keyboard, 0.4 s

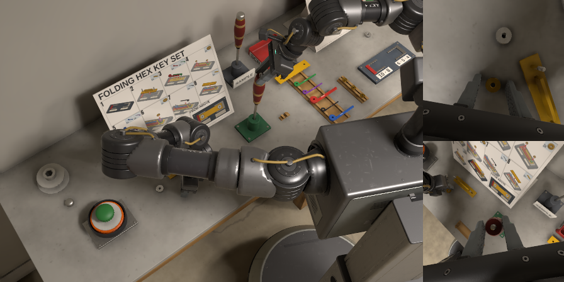R 150 1072 864, -50 87 0, -1 0 100, 30. L -80 1343 631, -21 98 -1, -1 0 100, 43. Camera 1359, 0 86 51, 100 0 0

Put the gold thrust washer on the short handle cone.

R> x30 L> f1 x40
